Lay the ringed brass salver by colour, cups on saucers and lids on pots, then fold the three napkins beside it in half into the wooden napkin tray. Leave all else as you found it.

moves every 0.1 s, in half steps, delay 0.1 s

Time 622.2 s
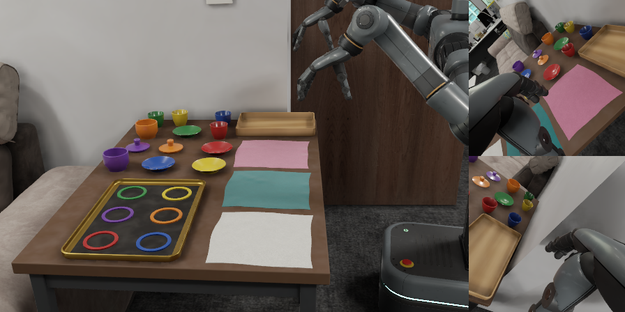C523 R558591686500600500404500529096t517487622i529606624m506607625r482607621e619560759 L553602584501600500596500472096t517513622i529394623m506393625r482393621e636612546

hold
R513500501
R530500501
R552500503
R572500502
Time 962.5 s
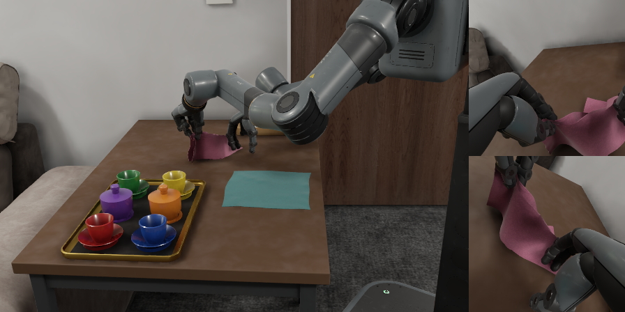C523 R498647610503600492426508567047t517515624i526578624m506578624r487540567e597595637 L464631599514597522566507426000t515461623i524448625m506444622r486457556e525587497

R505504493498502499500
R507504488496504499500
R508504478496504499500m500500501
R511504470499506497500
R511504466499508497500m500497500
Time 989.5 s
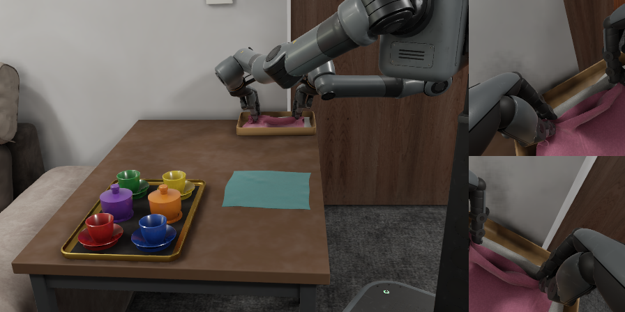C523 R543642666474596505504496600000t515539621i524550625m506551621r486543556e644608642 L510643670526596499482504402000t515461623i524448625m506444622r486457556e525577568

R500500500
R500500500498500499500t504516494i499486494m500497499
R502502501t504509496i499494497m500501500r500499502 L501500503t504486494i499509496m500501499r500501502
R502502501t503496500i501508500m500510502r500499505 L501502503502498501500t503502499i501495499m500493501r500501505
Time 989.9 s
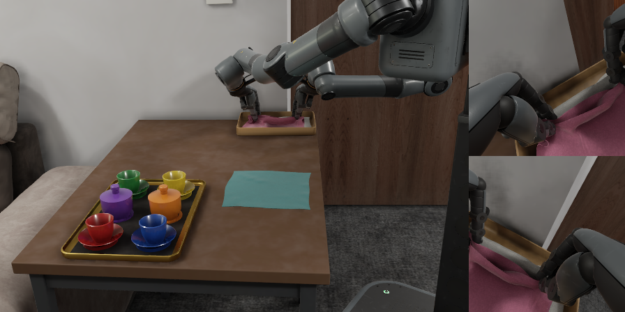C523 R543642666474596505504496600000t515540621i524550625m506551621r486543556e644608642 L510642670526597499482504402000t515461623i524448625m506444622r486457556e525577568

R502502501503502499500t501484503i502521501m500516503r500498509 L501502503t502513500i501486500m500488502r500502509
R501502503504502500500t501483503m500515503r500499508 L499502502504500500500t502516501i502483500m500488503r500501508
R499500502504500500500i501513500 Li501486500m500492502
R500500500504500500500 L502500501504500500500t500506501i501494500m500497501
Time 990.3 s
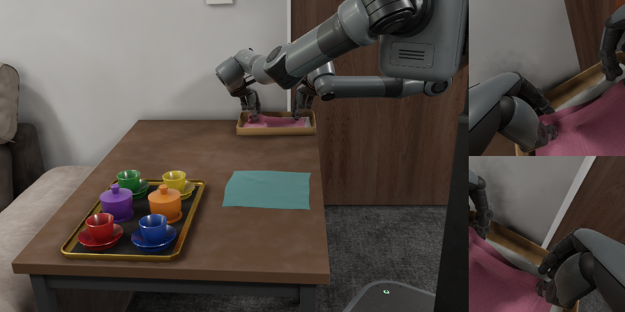C523 R543643667475596506504495600018t517530623i525563624m506565624r487541564e644608641 L510643671526597501483506402018t517470623i525437625m506434624r487460564e525578568

R500498500504500500500i500502500 L501498503504500500500t500501500r500500501
R501498503504500500500 L500498500505500498500i500501500
R501496503504500500500 L500496500505500498500
R499496502504500500500 L499496502504500500500
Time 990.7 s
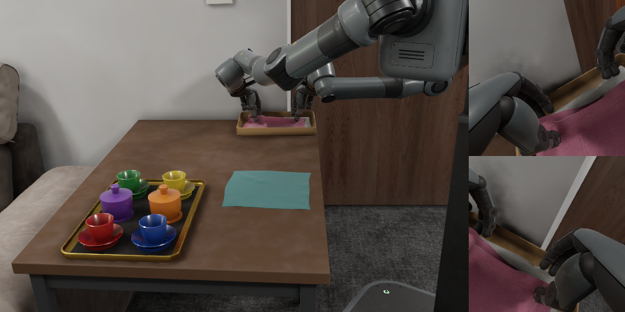C523 R544643667475596509504491600027t516525623i525568624m506568625r487541566e644608642 L510642671527596504482509402028t517475624i526431625m506431625r487459566e525579567

R499490502504500500500 L501490503504500500500
R502486501504500500500 L502484501504500500500
R503480499504500501500e501496509 L500478500
R501474498 L499474497503500499500
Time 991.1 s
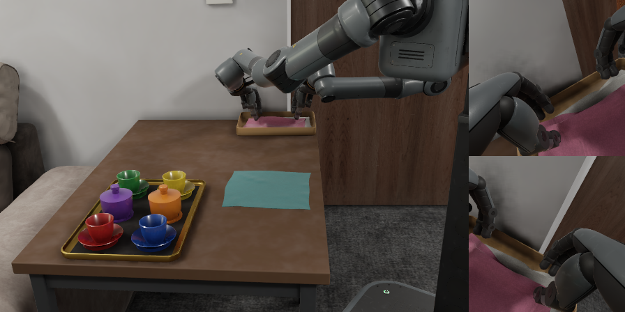C523 R544641668475596513504488599027t516525623i525568624m506568625r487541566e644608642 L510641672527596507483513402027t517475623i525432625m506431625r487459567e525580565

R500468496501500498500 L500470496502500501500
R500464489500500496500 L498466489500500504500
R498464478500500496500 L494464476
R494466464498500495500 L492466465498498506500e473502453
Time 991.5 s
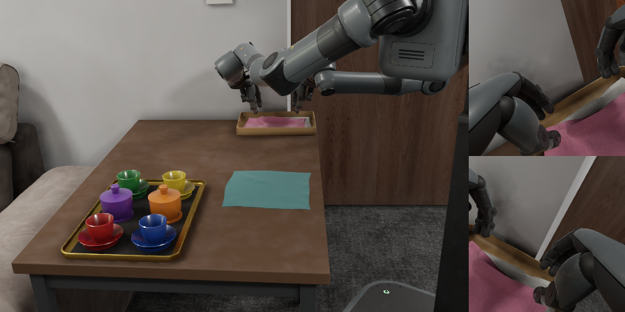C523 R544634667476596513504487599027t516525623i525568624m506568625r487541566e643607643 L510634671526596509482513402027t517475623i525432625m506431625r487459567e522580561

R492472452496498494500 L492470452496496505500
R492476448495498496500 L491476443496496505500
R494482453497496497500 L491482445497496501500
R495488462 L491490456500496500500
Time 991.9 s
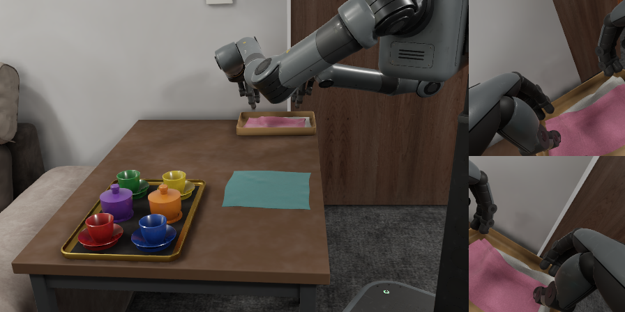C523 R542627656479597510502490599027t516525623i525568624m506568625r487541566e637609639 L507627659521597507485511402027t517475623i525432625m506431625r487459567e516582545

R498494478500498500500 L495496474500498500500
hold
hold
hold
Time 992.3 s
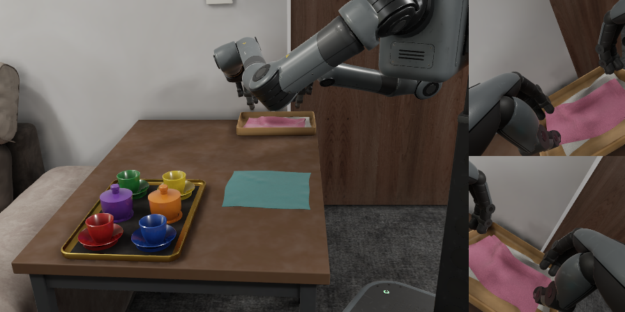C523 R542626651479597510501490599027t516525623i525568624m506568625r487541566e636609638 L506626654521597508486511402027t517475623i525432625m506431625r487459567e516583541

R500498489500496500500t500497500i500503500m500503500e502498507 L497498484500496500500t500503501i500497500m500498500
R497496475498490499500t500491500i501509500m500509500 L494496464500490500500t500508500i501492500m500492500
R493494457498482499500t500486500i501514500m500514500 L491494434497484501500t500513500i501486500m500487500
R490492441499478497500t500483500i502517500m500517500 L488492412497478501500t500517500i502483500m500483500
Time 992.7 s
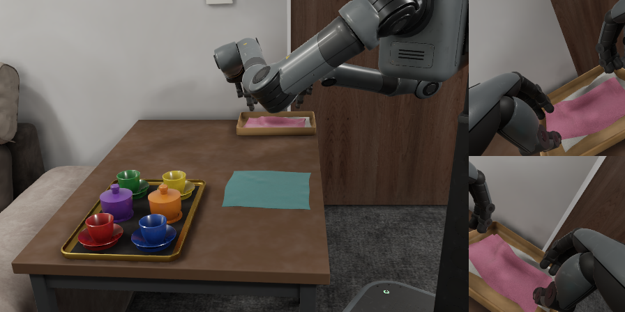C523 R542626649479597509497490599032t516522623i526571624m506571625r487541566e636609639 L506626651521597508490510401032t517478624i526429625m506429625r487459567e516584537

R490492436499476497500t500485500i501515500m500515500 L490492402499476502500t500516500i501485500m500485500
R490492436498474499500 L492492403499476502500
R490494441498472499500 L494496408498474499500
R490498447499472497500e495496507 L495498411496472499500
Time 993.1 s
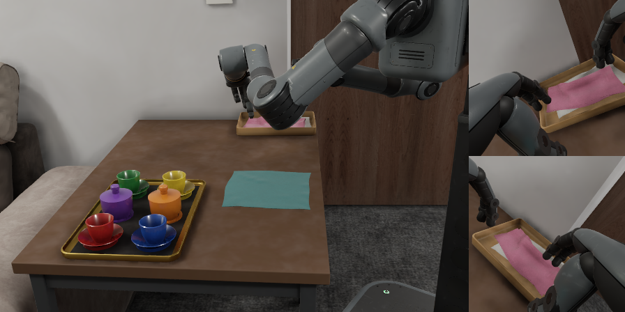C523 R539624636479598504479491597069t516505623i527590625m506590625r487541566e635609637 L503624631518598511507510401068t517496624i527411625m506411625r487459567e518586515

R489500451499472497500e496496511 L498500414496472500500
R490500453498470499500 L500502415496470500500
R489502455499470497500 L504504416496468500500
R489504455499470497500 L505504419496470500500
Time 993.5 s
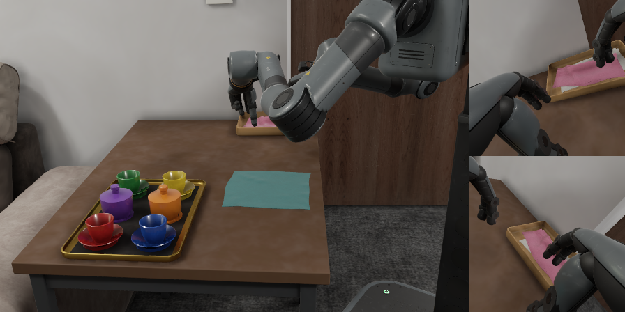C523 R537624624480598499458493590072t516503623i528591625m506591625r487541566e634609639 L503624611515598512530507405072t517498624i528409625m506409625r487459567e525586495

R487504455499468497500 L507504419496470500500
R487504455499468497500 L507504419496468500500
R485502456499470497500 L507506419496468500500
R483504453497470497500e481494510 L509506420496468500500
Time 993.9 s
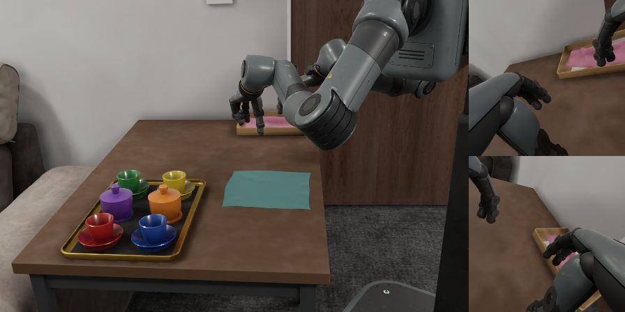C523 R535625614484598494438494578072t516503623i528591625m506591625r487541566e633608640 L504624593512598513552505415072t517498624i528409625m506409625r487459567e537584480

R482502452499470497500 L511506421496468500500
R483502455499470497500 L511504425496470500500
R486502463499476497500 L509504442498476499500
R491502473500484500500 L507504460498484499500
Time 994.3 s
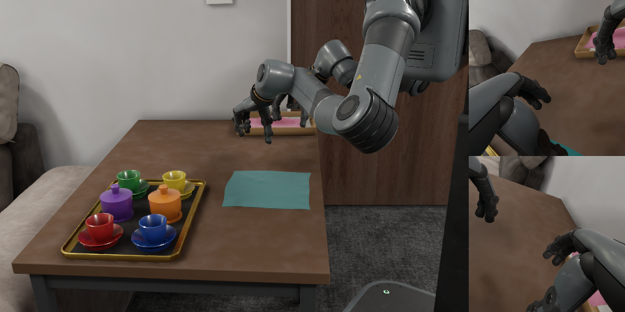C523 R531626604488599490421497562072t516503623i528591625m506591625r487541566e628607641 L506625576508599513571503430072t517498624i528409625m506409625r487459567e553581468

R491502478500488500500 L504504467498486499500
R491502479498488499500 L503504469497486501500e480434467
R490502477499486497500 L505504465497486501500e423354454
R487504472501484498500 L506506462498486499500e411326471
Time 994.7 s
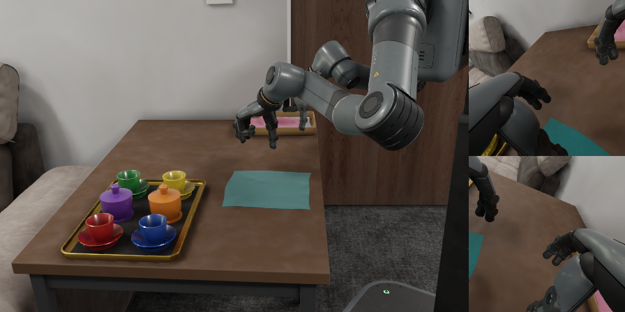C523 R529626598490599489415497553072t516503623i528591625m506591625r487541566e625607641 L507626567506599513579503439072t517498624i528409625m506409625r487459567e558575462

R486506469501484498500 L509508459499484497500e441358493
R489508468500484500500 L510508457499482497500e475404499
R488510459500480500500 L513510447499480497500e510444491
R483514442501474498500 L514516430496474499500e545470476
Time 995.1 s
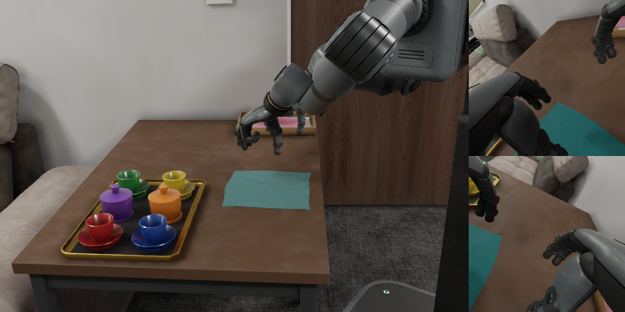C523 R527628591493599488409498542072t516503623i528591625m506591625r487541566e622606640 L509627558505599512586502449072t517498624i528409625m506409625r487459567e545544458

R479520432501470496500 L514520418496470499500e574490468
R478522428501470496500 L515524416496470499500e584502470
R479530432501474498500 L514532422496474499500e576510480
R480540439501478498500 L511540431496476499500
